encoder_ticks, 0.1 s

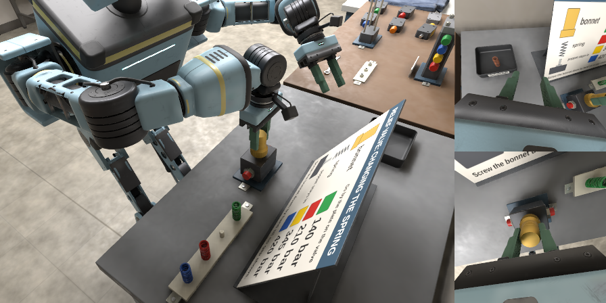R joints 128 2 -93 80 -79 89 73, 488 59 115, -1 0 -100, 8 -100 0, 34. L joints 94 69 -51 125 -117 67 37, 550 287 189, 72 -24 -65, -31 -95 0, 44. Torso joints 390. Base. Camera 837 -422 646, -50 52 -69, 74 67 -4
3500,2073,986,2961,1145,3059,2877,34,3112,2832,1466,3474,720,2811,2466,44,390,0,0,2048

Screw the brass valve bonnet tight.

3510,2073,972,2960,1157,3048,3170,0,3112,2832,1465,3473,720,2811,2466,44,390,0,0,2048
